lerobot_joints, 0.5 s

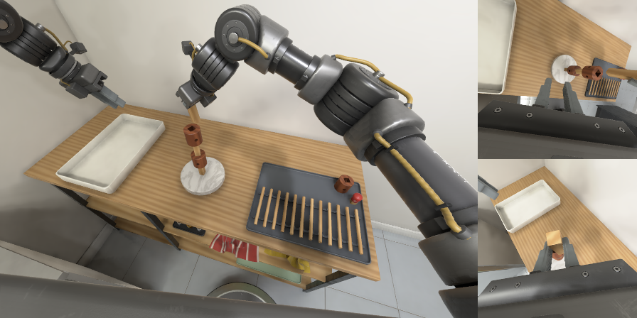R joints 90 -10 -67 71 -71 -28 103, 606 196 404, 45 51 -73, 81 -59 9, 21. L joints 125 56 -123 85 -61 29 117, 593 427 393, 27 -36 -89, -19 -93 32, 24. Torso joints 856. Base. Camera 126 8 727, 64 6 -77, 9 -100 0
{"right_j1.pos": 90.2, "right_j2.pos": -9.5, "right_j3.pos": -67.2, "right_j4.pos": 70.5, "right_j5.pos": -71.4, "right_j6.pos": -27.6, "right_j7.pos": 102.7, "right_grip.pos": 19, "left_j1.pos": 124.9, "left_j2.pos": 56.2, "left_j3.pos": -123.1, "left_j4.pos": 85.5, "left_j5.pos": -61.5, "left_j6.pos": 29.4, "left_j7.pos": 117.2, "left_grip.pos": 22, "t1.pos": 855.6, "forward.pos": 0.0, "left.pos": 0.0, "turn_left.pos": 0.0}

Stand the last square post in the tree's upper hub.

{"right_j1.pos": 86.7, "right_j2.pos": -10.5, "right_j3.pos": -66.9, "right_j4.pos": 71.1, "right_j5.pos": -68.3, "right_j6.pos": -31.1, "right_j7.pos": 107.4, "right_grip.pos": 0, "left_j1.pos": 124.9, "left_j2.pos": 56.3, "left_j3.pos": -123.1, "left_j4.pos": 85.5, "left_j5.pos": -61.5, "left_j6.pos": 29.4, "left_j7.pos": 117.1, "left_grip.pos": 22, "t1.pos": 855.6, "forward.pos": 0.0, "left.pos": 0.0, "turn_left.pos": 0.0}
